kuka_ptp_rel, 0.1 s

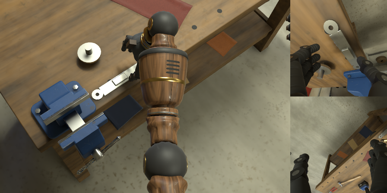R joints 113 -20 4 9 -115 -68, 667 7 441, 0 0 -100, 0 100 0, 126, tips 0 -75 145, 23 74 147, 0 74 147, -23 74 147. L joints 61 9 40 -15 -97 0, 739 420 68, 3 34 -94, -98 -17 -9, 79, tips 0 49 145, 23 -48 147, 0 -48 147, -23 -48 147. Torso joints 764. Camera 209 341 1020, 41 2 -91, 13 -99 3

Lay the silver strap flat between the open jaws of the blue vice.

R: PTP_REL {A1 -0.11, A2 -0.01, A3 0.20, A4 -0.03, A5 -0.10, A6 0.02}
L: PTP_REL {A1 -0.02, A2 0.05, A3 -1.17, A4 0.06, A5 1.15, A6 0.28}
L: GRIP(79.5)
